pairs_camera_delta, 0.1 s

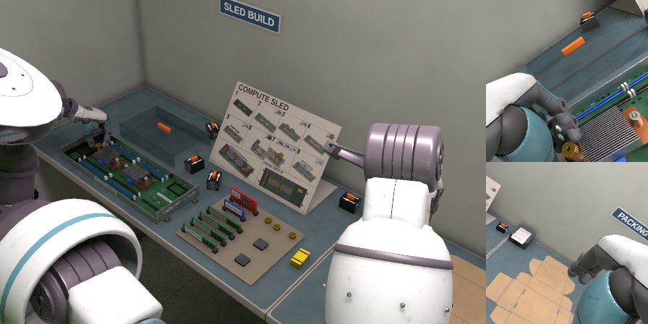R 252 112 858, -2 80 60, 67 -44 61, 119, tips 21 -14 152, 30 130 154, 6 130 155. L -507 -66 1846, -3 80 60, -66 44 -61, 0, tips 5 -44 153, 38 -73 154, 9 -55 87. Base. Camera 1133, 2 -80 -60

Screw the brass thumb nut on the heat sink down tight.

R: position x=+0 y=+1 z=-1 rotation rx=+0.1 ry=+0.0 rz=+0.0 thumb thumb_x=+0 thumb_y=+0 thumb_z=+0 index index_x=+0 index_y=+0 index_z=+0 | L: position x=+0 y=+0 z=-1 rotation rx=+0.1 ry=+0.0 rz=+0.0 grip=+11 thumb thumb_x=+14 thumb_y=+8 thumb_z=+0 index index_x=-13 index_y=-8 index_z=+0 middle middle_x=+0 middle_y=+0 middle_z=+0 | base forward=+0 left=+0 turn_left=+0.0
